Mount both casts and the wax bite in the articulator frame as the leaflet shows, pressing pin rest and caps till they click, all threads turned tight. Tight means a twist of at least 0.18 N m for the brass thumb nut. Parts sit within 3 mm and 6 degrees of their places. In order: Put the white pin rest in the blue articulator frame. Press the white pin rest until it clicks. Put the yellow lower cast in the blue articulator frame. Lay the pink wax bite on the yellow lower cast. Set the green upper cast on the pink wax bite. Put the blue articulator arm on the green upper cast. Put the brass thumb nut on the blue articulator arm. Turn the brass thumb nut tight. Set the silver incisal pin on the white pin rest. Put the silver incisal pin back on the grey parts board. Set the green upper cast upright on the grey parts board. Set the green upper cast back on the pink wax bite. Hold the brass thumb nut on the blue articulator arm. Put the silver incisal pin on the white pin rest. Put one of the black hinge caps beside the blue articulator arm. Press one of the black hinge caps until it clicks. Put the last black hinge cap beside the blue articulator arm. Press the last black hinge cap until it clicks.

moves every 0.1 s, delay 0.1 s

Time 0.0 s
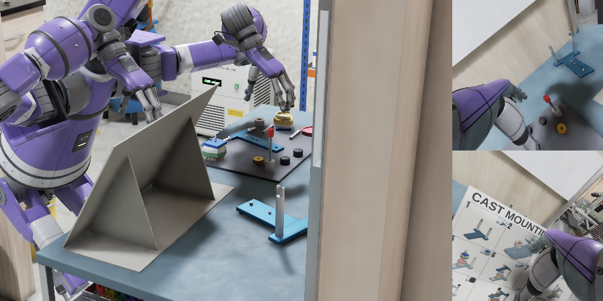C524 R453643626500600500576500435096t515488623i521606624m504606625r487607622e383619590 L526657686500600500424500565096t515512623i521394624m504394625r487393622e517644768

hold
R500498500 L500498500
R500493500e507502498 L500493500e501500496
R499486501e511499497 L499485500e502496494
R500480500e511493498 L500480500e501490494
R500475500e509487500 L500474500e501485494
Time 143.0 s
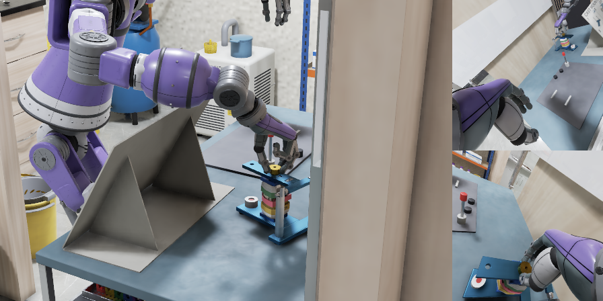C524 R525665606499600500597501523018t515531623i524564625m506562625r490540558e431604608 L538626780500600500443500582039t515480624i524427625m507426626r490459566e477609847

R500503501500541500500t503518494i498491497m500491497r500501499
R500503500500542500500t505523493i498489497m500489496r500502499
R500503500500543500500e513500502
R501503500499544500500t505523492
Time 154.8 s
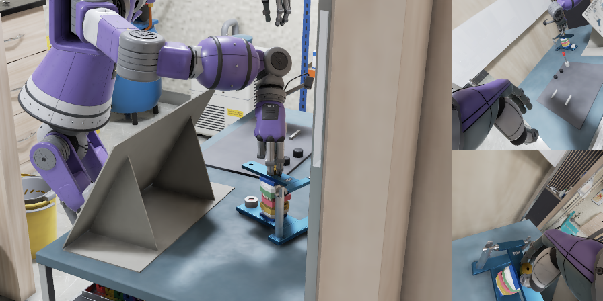C524 R526665606500600500488500401017t512530624i525561625m506564625r490543556e456605615 L538626780500600500443500582039t515480624i524427625m507426626r490459566e477609847

Rt504507499i499497499m500496499
Rt500499500i500501500m501500500
R498502499t500499500i500502500m500501500
Rt501498500i500503500m500502500
Rt501498500i499502500m500503500
Rt501495500i499505500m500505500r500500501
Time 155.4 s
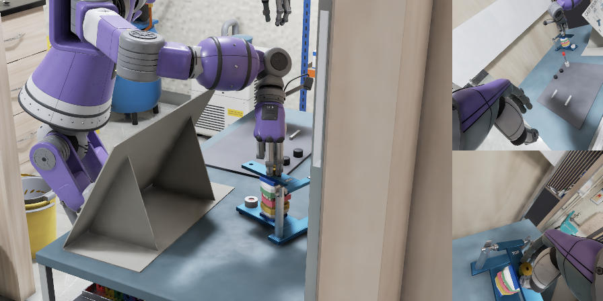C524 R525665606500600500487500401022t512527624i525564625m506566625r490543556e455606615 L538626780500600500443500582039t515480624i524427625m507426626r490459566e477609847

R500500500t502493500i499508500m500506500r500498505
Rt502495500r500497506
Rr500498507
R500498500r500499505
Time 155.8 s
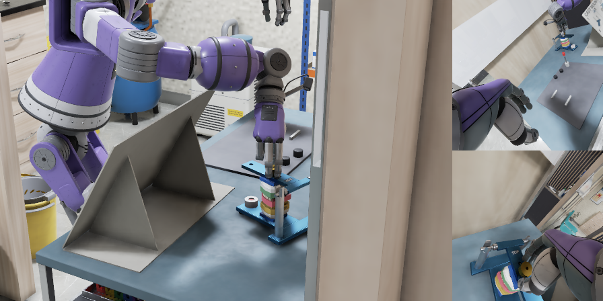C524 R525666606500600500487500401035t514521624i524571625m506572625r490540561e455606615 L538626780500600500443500582039t515480624i524427625m507426626r490459566e477609847

R500488500r500500504
R500477502
R499475517500498500500
R497479535500496500500
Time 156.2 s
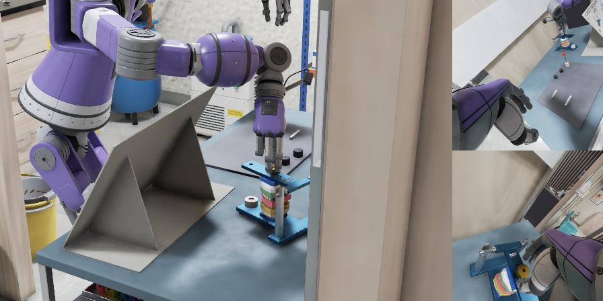C524 R525661606500600500487500401036t514521624i524572625m506572625r490540565e455604615 L538626780500600500443500582039t515480624i524427625m507426626r490459566e477609847

R496488549500495500500
R496495555500494500500e513497507
R495500558500494501500e518491510
R495501557500494501500e521484513
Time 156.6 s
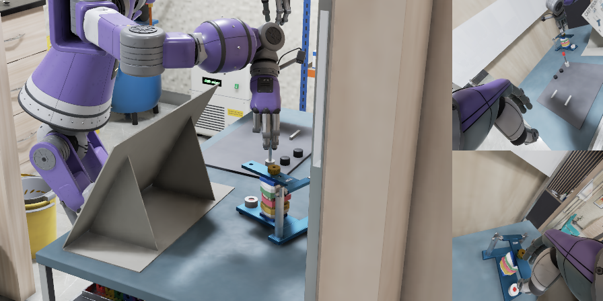C524 R524655626501600500495500400036t514521624i524572625m506573625r490540566e460602617 L538626780500600500443500582039t515480624i524427625m507426626r490459566e477609847

R495500559501493501500e524479517
R495500558501493500500e526476521
R495501558501494500500e528474525
R495501555500494501500e529472530
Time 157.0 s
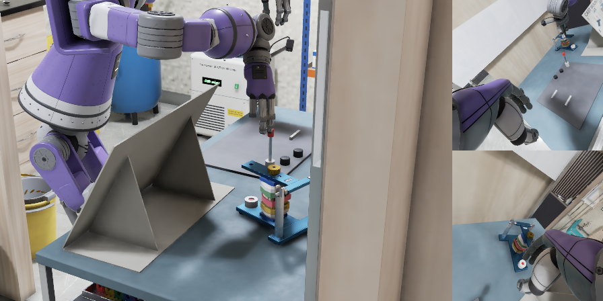C524 R522655650501600500504500400036t514521624i524572625m506573625r490540566e470592625 L538626780500600500443500582039t515480624i524427625m507426626r490459566e477609847

R496499545500495501500e524474529
R497499533500496501500e517481523
R498500519501498500500e509490513
R499501507e503496505
